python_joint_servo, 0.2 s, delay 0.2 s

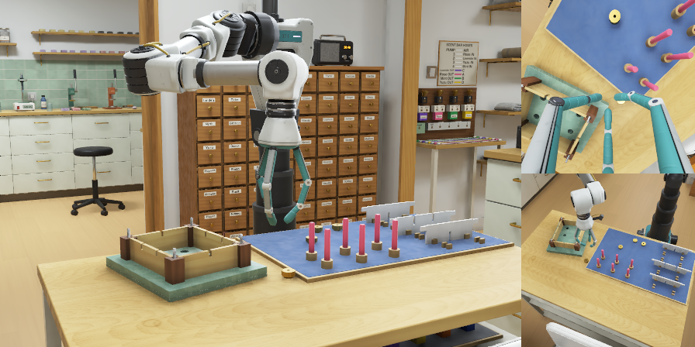R joints 56 62 -61 100 73 -92 34, 550 -421 870, -2 -2 -100, 100 0 -2, 28, tips 0 -20 200, 17 10 200, -18 10 199. Torso joints 386. Base. Camera 1464 -1134 1145, -80 58 -16, 59 81 0
arm.servo_j([0.984, 1.078, -1.062, 1.749, 1.281, -1.611, 0.592])
arm.gripper.move(0.028)
arm.move_thumb(0.000, -0.020, 0.200)
arm.move_index(0.017, 0.010, 0.200)
arm.move_middle(-0.018, 0.010, 0.199)
torso.move(0.386)
base.move(0.000, 0.000, 0.000)

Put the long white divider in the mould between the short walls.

arm.servo_j([1.000, 0.901, -1.076, 1.874, 1.234, -1.704, 0.908])
arm.move_thumb(0.000, -0.021, 0.200)
arm.move_middle(-0.017, 0.010, 0.200)
